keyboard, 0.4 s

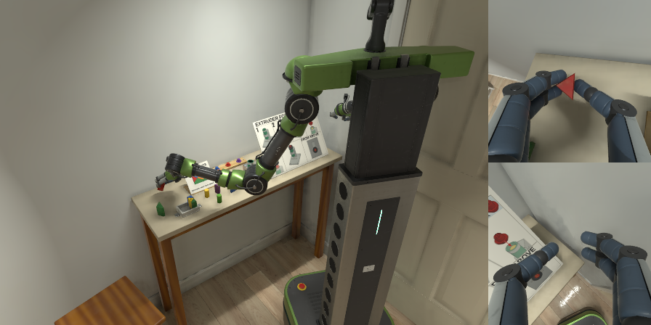R 483 725 1643, 12 64 76, 99 0 -16, 28, tips 0 -23 145, 12 22 147, -12 22 147. L -418 901 1331, -68 66 30, 64 34 69, 10, tips 0 13 145, 12 -12 146, -12 -17 147. Base. Camera 1791, -2 51 86, 100 3 0

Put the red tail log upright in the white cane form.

L> d16 r16 s21 k20 e22 j20 x10
